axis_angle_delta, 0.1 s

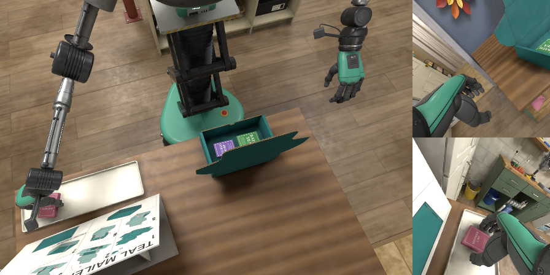R 472 -642 826, 11 -3 -99, -27 -96 0, 64, tips 15 7 124, 21 86 125, 4 86 125, -13 87 122, -27 89 109. L 424 330 930, 7 -2 -100, -98 17 -8, 46, tips 15 -16 124, 21 -77 126, 4 -78 125, -12 -78 121, -27 -80 109. Base. Camera 700 -198 1598, -35 12 -93, 32 95 1

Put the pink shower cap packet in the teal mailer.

right position: -0.1 0.1 -0.8; rotation: -0.47 -0.87 0.14 0.2; gripper: 6.5; thumb: 0.0 0.0 0.0; index: 0.0 0.0 0.0; middle: 0.0 0.0 0.0; ring: 0.0 0.0 0.0; little: 0.0 0.0 0.0
left position: 0.0 0.0 0.0; gripper: 4.6; thumb: 0.0 0.0 0.0; middle: 0.0 0.0 0.0; little: 0.0 0.0 0.0
base: 0.0 0.0 0.0
